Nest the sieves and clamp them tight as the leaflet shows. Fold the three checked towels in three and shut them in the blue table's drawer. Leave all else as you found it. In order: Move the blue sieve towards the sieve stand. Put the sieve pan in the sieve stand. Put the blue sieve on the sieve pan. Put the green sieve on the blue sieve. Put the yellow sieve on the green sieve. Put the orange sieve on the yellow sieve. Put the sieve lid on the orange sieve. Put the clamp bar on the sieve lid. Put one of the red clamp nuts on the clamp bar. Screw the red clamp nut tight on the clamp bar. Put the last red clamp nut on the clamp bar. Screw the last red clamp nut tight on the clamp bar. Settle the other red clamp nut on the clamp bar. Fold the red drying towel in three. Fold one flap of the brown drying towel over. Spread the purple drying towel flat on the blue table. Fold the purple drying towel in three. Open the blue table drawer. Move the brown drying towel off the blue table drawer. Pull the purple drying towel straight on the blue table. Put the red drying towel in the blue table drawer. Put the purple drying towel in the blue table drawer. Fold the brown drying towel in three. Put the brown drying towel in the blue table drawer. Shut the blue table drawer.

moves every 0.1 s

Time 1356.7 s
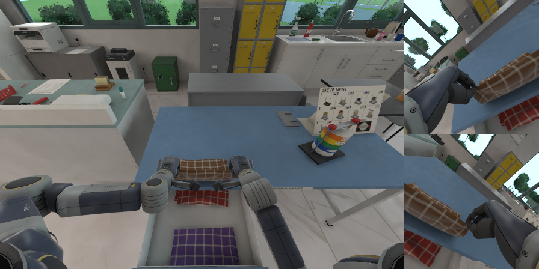C544 R534636335499596529500471596000t518551620i524558626m504550623r487549622l472551609e564636236 L474636334500596529500529404000t517450621i521441627m505449624r487450621l472449610e396591288 E500544

R500511485495500500500 L500511485495500500500
R501508489496500500500 L500508490496500500500
R500504493 L500504494
R500502497499500500500 L500501496
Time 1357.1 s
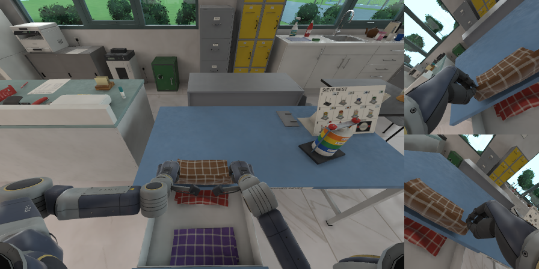C544 R534639331499597525500475597000t518551620i524558626m504550623r487549622l472551609e569635234 L474639331500597525500525403000t517450621i521441627m505449624r487450621l472449610e396592287 E500544

L500500498
hold
hold
hold
R501499501498500500500 L501499501498500500500
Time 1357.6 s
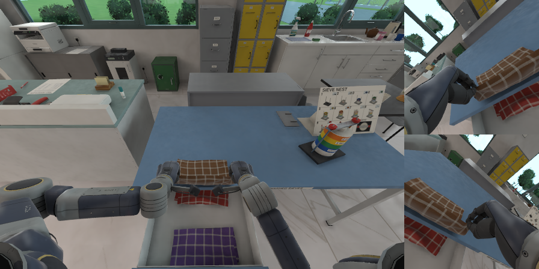C544 R534639331499597524500476597000t518551620i524558626m504550623r487549622l472551609e569635234 L474639331500597524500524403000t517450621i521441627m505449624r487450621l472449610e396592287 E500544

R501499503496500500500 L501499503496500500500
R500499508493500500500 L500500507493500500500
R499499511490500499500 L499499511490500500500
R499500514487500499500 L499499515487500500500
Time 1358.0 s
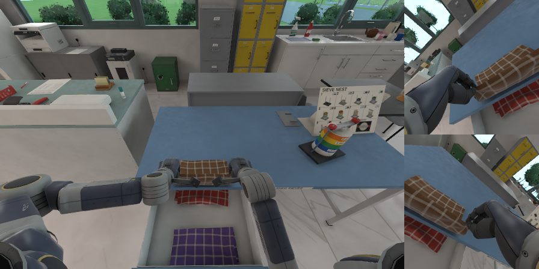C544 R534639334500599514500486599000t518551620i524558626m504550623r487549622l472551609e551637240 L474639334500599514501514401000t517450621i521441627m505448624r487450621l472449610e396590289 E500544

R500500516486500500500e426487535 L500500517486500500500
R500500517487500500500e440481538 L501500517487500500500
R500501517488500500500i495476489 L501501517488500500500
R501502517488500500500 L501502517488500500500e508491512
